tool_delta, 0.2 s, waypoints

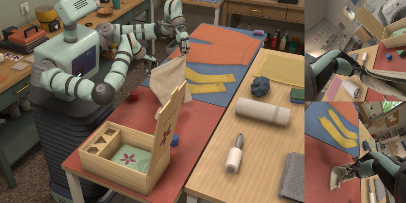R -24 805 1343, 7 97 -23, 90 4 44, 0, tips 13 33 105, 19 40 105, 3 38 105. L 120 675 1311, 7 98 -20, -39 21 90, 0, tips 13 -33 105, 18 -44 106, 3 -41 104. Base. Camera 1004, -2 58 81, 100 3 0

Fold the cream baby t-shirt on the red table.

R495491476494508495501t505537478i495476485m502488493 L495495496501501505500t505462477i497526485m501511493 B500500500
